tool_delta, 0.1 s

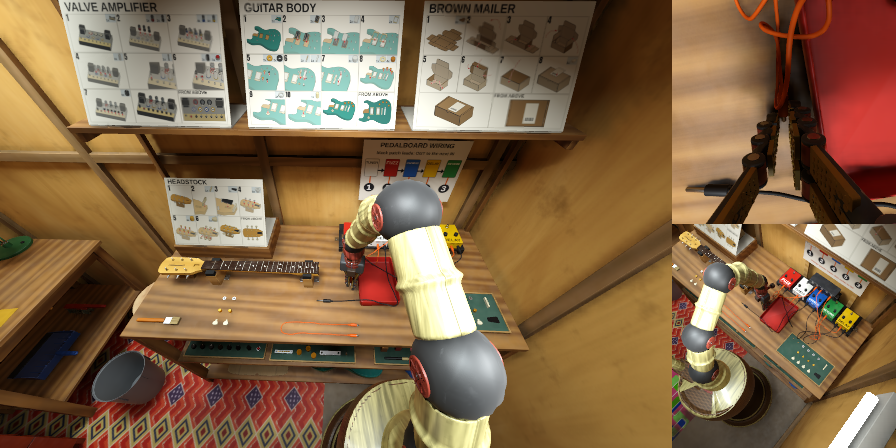R 65 878 514, 0 100 0, 99 0 -16, 9. Base. Camera 900, 0 71 70, 100 0 0

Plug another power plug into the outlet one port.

R479494499500500507491 B500500500
